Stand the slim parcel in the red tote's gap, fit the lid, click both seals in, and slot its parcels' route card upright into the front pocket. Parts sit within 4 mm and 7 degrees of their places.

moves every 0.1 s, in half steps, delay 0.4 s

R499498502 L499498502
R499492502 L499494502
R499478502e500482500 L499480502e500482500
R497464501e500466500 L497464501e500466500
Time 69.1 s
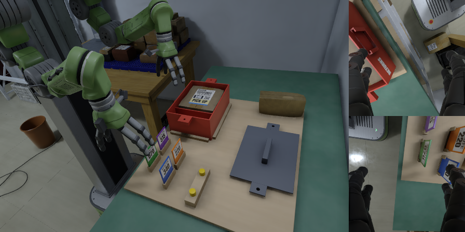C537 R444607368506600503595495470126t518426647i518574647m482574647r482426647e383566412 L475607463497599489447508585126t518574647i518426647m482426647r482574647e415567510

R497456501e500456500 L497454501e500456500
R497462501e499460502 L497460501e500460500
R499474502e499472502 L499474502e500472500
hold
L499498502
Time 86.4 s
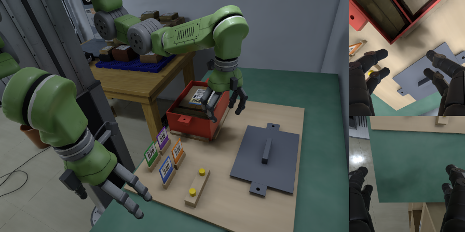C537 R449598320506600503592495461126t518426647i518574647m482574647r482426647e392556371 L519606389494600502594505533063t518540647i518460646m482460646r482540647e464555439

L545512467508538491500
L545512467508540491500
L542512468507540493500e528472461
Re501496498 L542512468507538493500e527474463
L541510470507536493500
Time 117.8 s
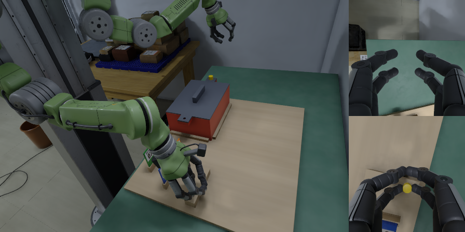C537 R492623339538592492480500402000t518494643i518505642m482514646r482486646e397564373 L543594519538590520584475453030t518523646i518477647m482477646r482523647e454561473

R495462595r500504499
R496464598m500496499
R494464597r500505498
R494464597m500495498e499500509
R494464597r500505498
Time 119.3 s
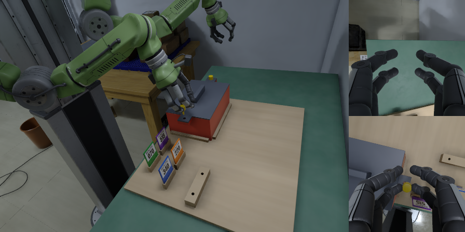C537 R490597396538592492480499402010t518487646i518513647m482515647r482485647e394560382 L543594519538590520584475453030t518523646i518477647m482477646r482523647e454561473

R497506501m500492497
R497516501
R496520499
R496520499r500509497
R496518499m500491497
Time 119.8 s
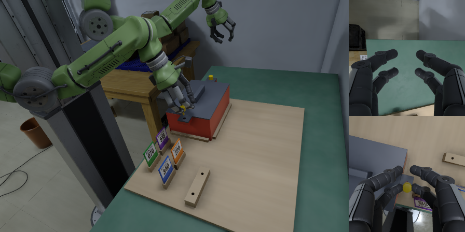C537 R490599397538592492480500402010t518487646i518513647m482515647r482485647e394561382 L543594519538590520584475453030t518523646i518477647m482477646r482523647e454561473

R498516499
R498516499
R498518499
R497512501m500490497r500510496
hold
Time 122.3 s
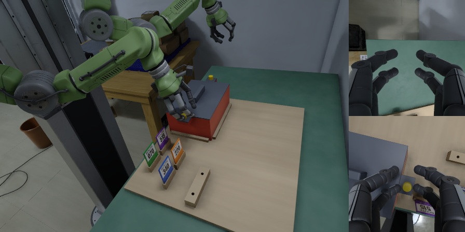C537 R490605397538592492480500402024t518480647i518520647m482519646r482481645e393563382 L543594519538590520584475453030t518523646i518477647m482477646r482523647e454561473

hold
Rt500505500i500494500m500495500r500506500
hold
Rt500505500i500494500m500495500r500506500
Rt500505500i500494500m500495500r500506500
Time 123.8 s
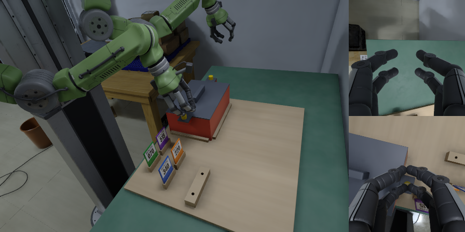C537 R490603397538592492480500402000t518493647i518506647m482508647r482494647e394562382 L543594519538590520584475453030t518523646i518477647m482477646r482523647e454561473

R497532498t500504498m500495499r500504499
R495532497501500503500
Rm500496499
Rr500503499
Rt500503498
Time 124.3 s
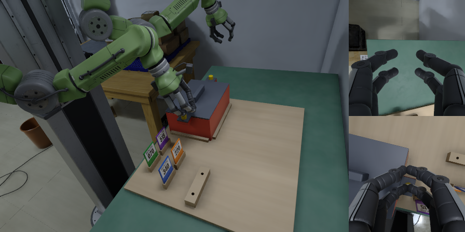C537 R491604398539592492480500402000t518494647i518506647m482507645r482496645e394563382 L543594519538590520584475453030t518523646i518477647m482477646r482523647e454561473

R495518497t500501499i500496498m500498500r500501500
R493496496t500494500i500505500m500506502r500492502
R494476494t500487500i500514500m500515502r500483502
R494458494501502498500t500485500i500517500m500517501r500481501
R492458490507510500500t500490500r500487500
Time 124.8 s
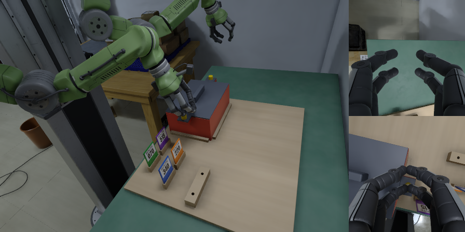C537 R491605397539592493480501402000t518493646i518506647m482507644r482495645e394563382 L543594519538590520584475453030t518523646i518477647m482477646r482523647e454561473

R488476482512522503500m500505500r500494500
R486492474517530504500i500502500r500499500
R485502469518534505500
R486506467520536506500
R485506469520536506500m500499500
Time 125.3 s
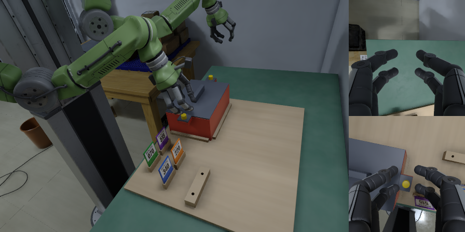C537 R490598396537593494475503403028t518478647i518521646m482523646r482477646e394561382 L543594519538590520584475453030t518523646i518477647m482477646r482523647e454561473

R485506469520534506500
R483508467520534506500t500501500m500499500r500501500
R483506467520536506500
R482506469519536508500
R484506470519536508500
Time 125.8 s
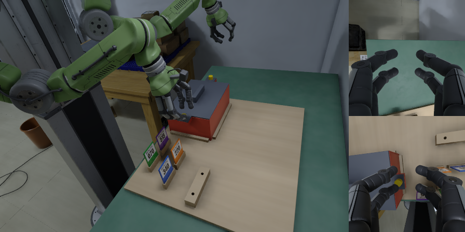C537 R486599388532595499447517417029t518477647i518523646m482523646r482477646e393561380 L543594519538590520584475453030t518523646i518477647m482477646r482523647e454561473

R485508469517536507500
R485508469517534507500
R483508467518534509500
R483506467518536509500
R485506469515536510500
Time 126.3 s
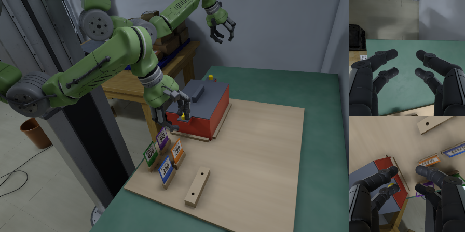C537 R483601381527596507423526442028t518478646i518523646m482523646r482478646e392563379 L543594519538590520584475453030t518523646i518477647m482477646r482523647e454561473

R485506469515536510500
R485506469517536511500
R485506469517536511500
R482508469516534513500
R482508469516534513500
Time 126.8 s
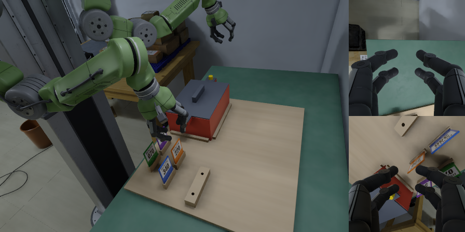C537 R479603373523596513408526470028t518478646i518523646m482523646r482478646e392564378 L543594519538590520584475453030t518523646i518477647m482477646r482523647e454561473

R485506469516534513500
R485506469516536513500
R484508470515536514500
R484508470513534513500
R484506470514532512500e505492492
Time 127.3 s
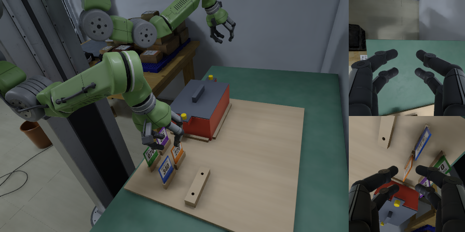C537 R476605366519596521402518504028t518478646i518523646m482523646r482478646e393564376 L543594519538590520584475453030t518523646i518477647m482477646r482523647e454561473

R486504474512528510500
R490502482507520507500
R492504490504512505500
hold
hold
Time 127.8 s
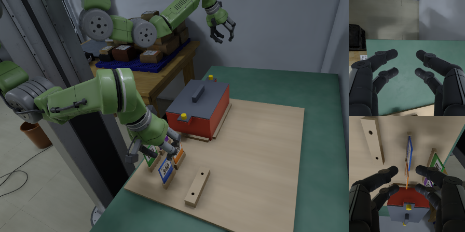C537 R472607358516595529407505536028t518478646i518523646m482523646r482478646e395564373 L543594519538590520584475452030t518523646i518477647m482477646r482523647e454561473

hold
R498510499t500504500i500495500m500496500r500504500
R498522499
R498532499499498497500t500501500i500499500m500499500r500501500
R497534501t500504498i500494498m500494498r500506498
R497532501t500501500i500499500m500499500r500501500
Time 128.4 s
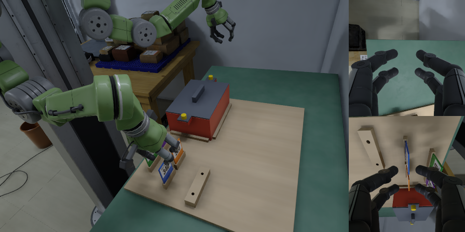C537 R471607356515594531411499545028t518478646i518523646m482523646r482478646e395563373 L543594519538590520584475453030t518523646i518477647m482477646r482523647e454560473

R497528501t500503499i500495499m500496499r500504499
R498526499t500507498i500490497m500490497r500510497
R498522499t500498501i500502501m500501501r500499501
R498514499
hold
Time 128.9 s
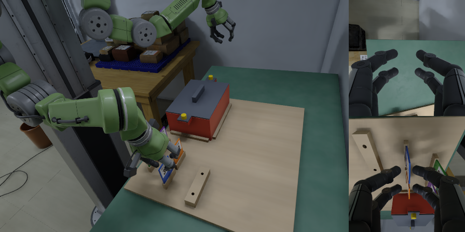C537 R471614356515594531410500544018t518483646i518517646m482518645r482483645e394566373 L543594519538590520584475453030t518523646i518477647m482477646r482523647e454560473

hold
Ri500501500
Rt500503500i500497500m500498500r500502500
R497498501t500505500i500495500m500496500r500504500
Rt500505500i500495500m500495500r500504500
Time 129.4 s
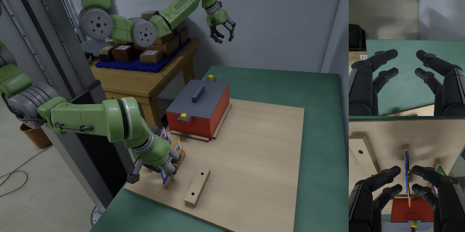C537 R471620356516594531410500544019t518482647i518517646m482517646r482483646e394568373 L543594519538590520584475453030t518523646i518477647m482477646r482523647e454560473

Rt500505500i500495500m500495500r500504500
Rt500505500i500495500m500495500r500504500
Rt500505500i500495500m500495500r500504500
Rt500505500i500495500m500495500r500505500
Rt500505500i500495500m500495500r500505500
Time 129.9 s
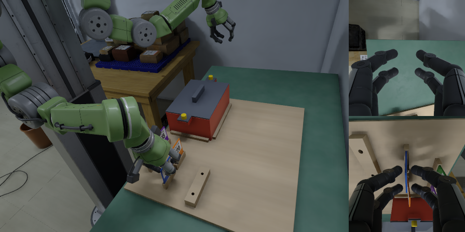C537 R471619356516594531410500544013t518485647i518515647m482515646r482485646e394568373 L543594519538590520584475453030t518523646i518477647m482477646r482523647e454560473

Rt500501500i500499500m500495500r500505500
Rt500502499i500497499m500498500r500501500
Rt500508496i500488495m500490495r500509496
Rt500514493i500480490m500482490r500517491
R497498501t500517491i500476486m500478487r500523487
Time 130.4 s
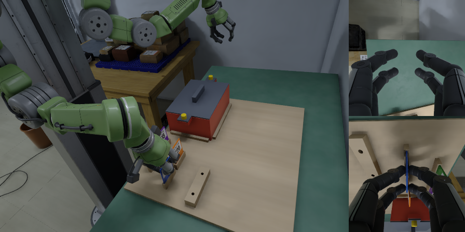C537 R471619356516594531410500544000t518492647i518509647m482508647r482491647e394568373 L543594519538590520584475453030t518523646i518477647m482477646r482523647e454560473

R497484501
R497468501i500477487r500521488
R497456498
R497448498
R498436499
R499424502
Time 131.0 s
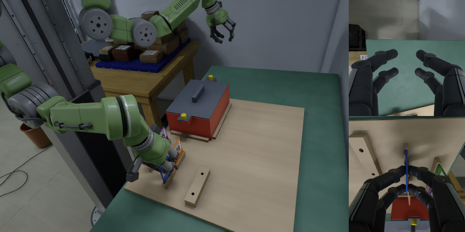C537 R471617356516594531410501544000t518494646i518507646m482506646r482493646e394567373 L543594519538590520584475453030t518523646i518477647m482477646r482523647e454560473

R500414512
R500416526
R502436556503500499500
R506462583506500499500
R507484603508500498500
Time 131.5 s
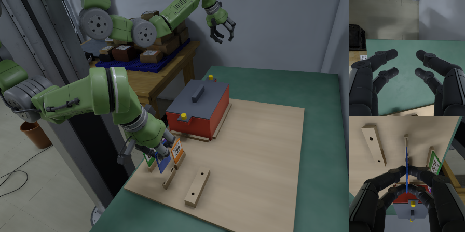C537 R471601356516594531410501545000t518494646i518507646m482506646r482493646e395562373 L543594519538590520584475453030t518523646i518477647m482477646r482523647e454560473

R508494608507500497500
R510500609508500496500
R509500606508500496500
R508500608509500497500e498518513
R508500608509500497500
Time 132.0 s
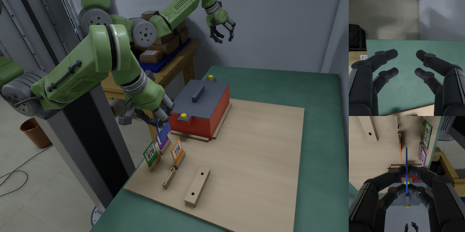C537 R473590375517593533411500545000t518494646i518507646m482506646r482493646e394559375 L543594519538590520584475453030t518523646i518477647m482477646r482523647e454560473

R508500608508500496500
R509498611508500496500
R509498611508500496500
R510500609508500496500
R509500604508500496500
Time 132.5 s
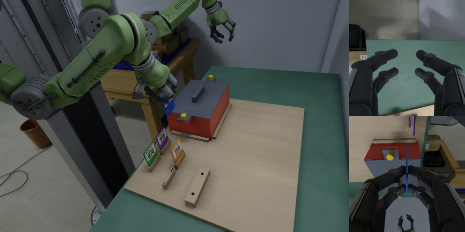C537 R476590400519591538411500545000t518494646i518507646m482506646r482493646e394565379 L543594519538590520584475453030t518523646i518477647m482477646r482523647e454560473

R507502595507500497500
R505514565507500497500
R503524535
R500520512
hold
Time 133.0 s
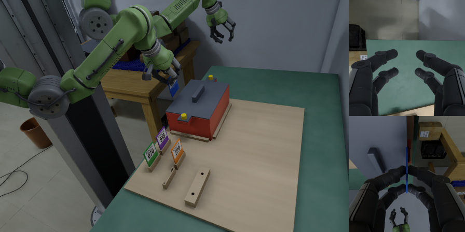C537 R479590431522588543410501545000t518494646i518507646m482506646r482493646e398569383 L543594519538590520584475453030t518523646i518477647m482477646r482523647e454560473

hold
hold
R498516499
R498532499500498500500
R498532499
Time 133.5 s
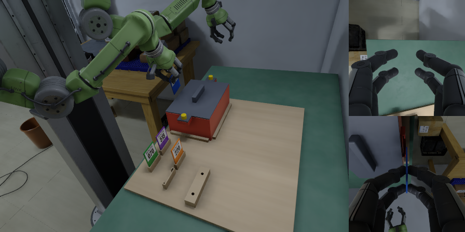C537 R480594438523587545410500545000t518494646i518507646m482506646r482493646e400570385 L543594519538590520584475453030t518523646i518477647m482477646r482523647e454560472

R499520497
R503510495
R509504494
R507500493
R504498491
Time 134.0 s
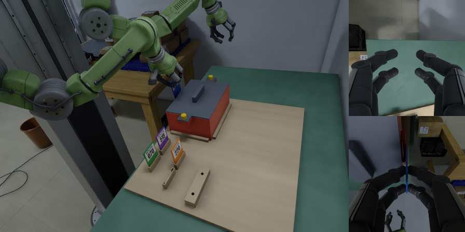C537 R480599438522587545410500544000t518494646i518507646m482506646r482493646e399572385 L543594519538590520584475453030t518523646i518477647m482477646r482523647e454560472

R495498485
R492498483498500499500
R493502493491500503500
R500506507483500508500
R505510515477500509500
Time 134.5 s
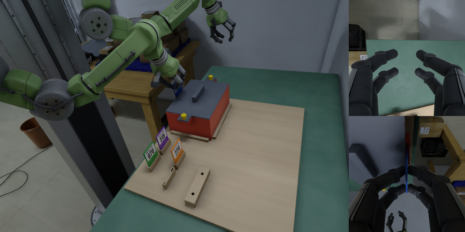C537 R482600436522587545410500544000t518494646i518507646m482506646r482493646e399572385 L543594519538590520584475453030t518523646i518477647m482477646r482523647e454560472

R505512515477500509500
R502520511487500506500
R498526506
R494526501
R494516501500500500500
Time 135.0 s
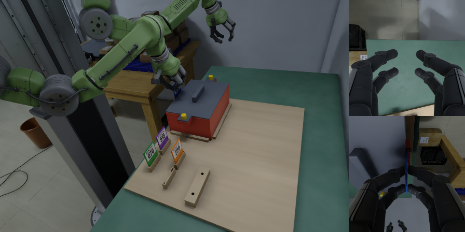C537 R482601436518591536410500544000t518494646i518507646m482506646r482493646e403570387 L543594519538590520584475453030t518523646i518477647m482477646r482523647e454560473

R496508499
hold
hold
Rm500480490
Rt500512494i500483491m500485492r500516492
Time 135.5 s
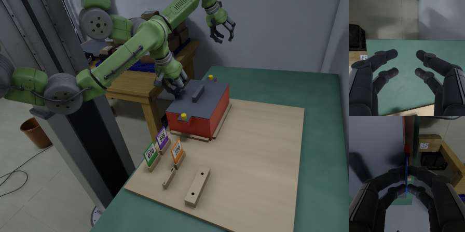C537 R482607437515594531410500544000t518494646i518507646m482506646r482493646e405570389 L543594519538590520584475452030t518523646i518477647m482477646r482523647e454560472

Rt500504498i500494498m500495498r500506498
Rt500499500i500501500m500501500r500499500
Rt500499500i500501500r500499500
Rt500498500i500501500m500501500r500498500
Rt500498500i500502500m500502500r500498500
Rt500494500i500506500m500506500r500495500
Rt500489500i500511500m500511500r500489500
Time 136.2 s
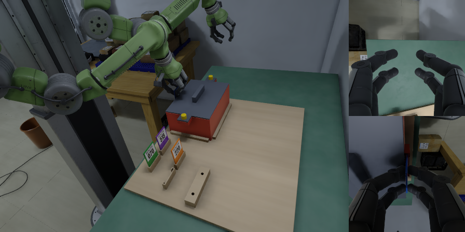C537 R482607437515594531410500544000t518493647i518508647m482507646r482492646e405570389 L543594519538590520584475453030t518523646i518477647m482477646r482523647e454560472

Rr500491500
hold
Rm500503500r500498500
hold
hold
